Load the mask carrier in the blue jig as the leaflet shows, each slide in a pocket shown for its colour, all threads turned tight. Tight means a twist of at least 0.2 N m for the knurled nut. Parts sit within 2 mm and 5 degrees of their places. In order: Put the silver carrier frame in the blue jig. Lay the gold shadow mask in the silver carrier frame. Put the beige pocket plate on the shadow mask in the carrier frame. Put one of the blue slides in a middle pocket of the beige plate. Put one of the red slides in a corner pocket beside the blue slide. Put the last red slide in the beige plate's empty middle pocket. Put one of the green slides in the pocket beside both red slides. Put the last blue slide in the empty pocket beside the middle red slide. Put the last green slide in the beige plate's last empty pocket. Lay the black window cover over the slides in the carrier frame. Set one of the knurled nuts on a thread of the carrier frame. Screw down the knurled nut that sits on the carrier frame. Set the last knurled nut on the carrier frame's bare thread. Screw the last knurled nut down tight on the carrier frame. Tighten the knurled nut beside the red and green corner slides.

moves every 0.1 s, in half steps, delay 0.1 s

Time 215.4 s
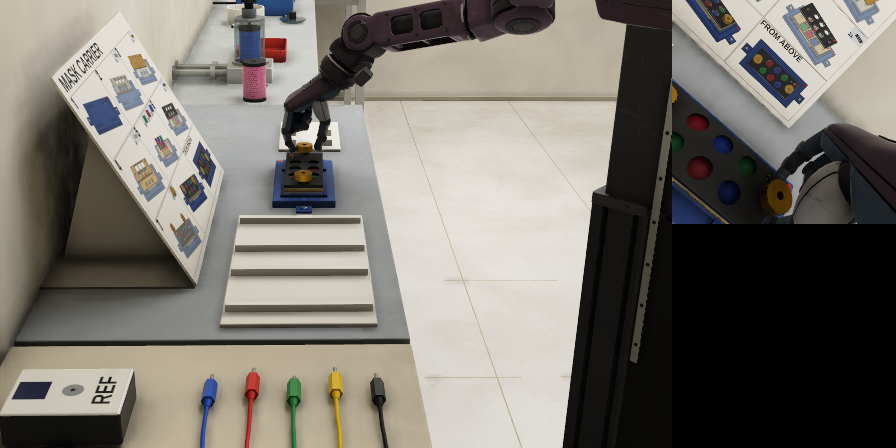C522 R487618618500600501400500498016t506519604i519559605m506537556r491534550l482534545e566554589

Rt498509500i502492499m500500501
Rt506511499i496490498m500500501r500500501l500500501
Rt510511499i494489497
Rt510506500i495493498m500500501
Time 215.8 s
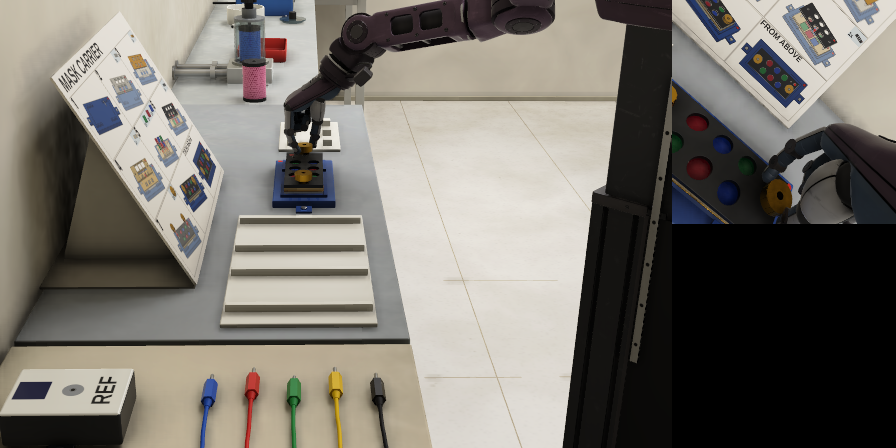C522 R487618618500600501400500498003t498529604i526551605m506537557r492535551l482534546e565554589

Ri495493498
Rt509506499i494494498
Rt510506498i494494497
Rt511507498i494493497r500500501
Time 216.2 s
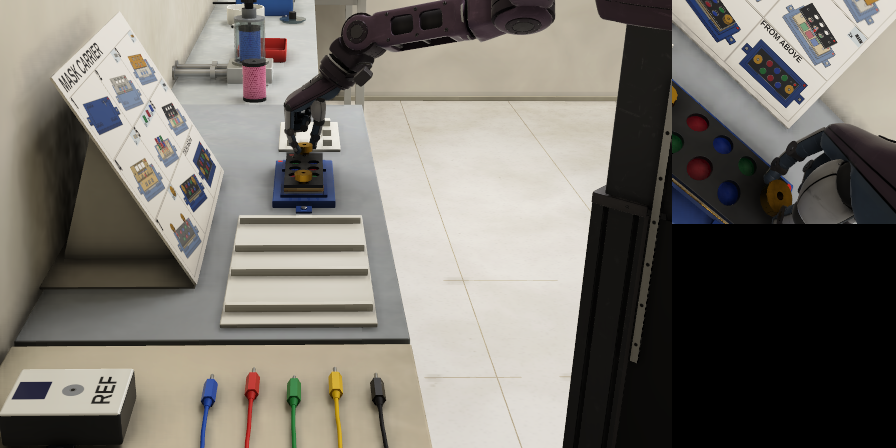C522 R487618617500600501400500498005t501527605i524551606m506537558r492535552l482534547e565554589

Rt511508497i494493497
Rt510509497i494492497m500500501
Rt510510497i495491497
hold
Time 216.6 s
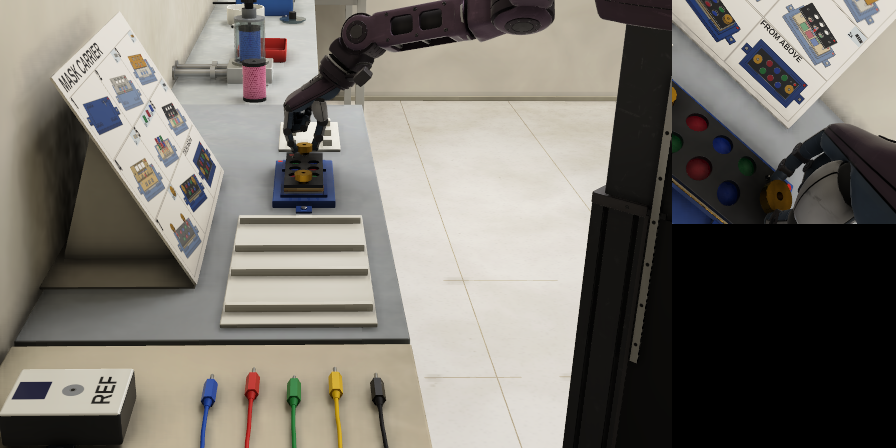C522 R487618618500600500400500498010t508523605i517555606m506537558r492535553l482534547e565554589

Rt503499500i498501500
Rt502496499i499504500
Rt500496500i499504500
Rt496497500i503503500
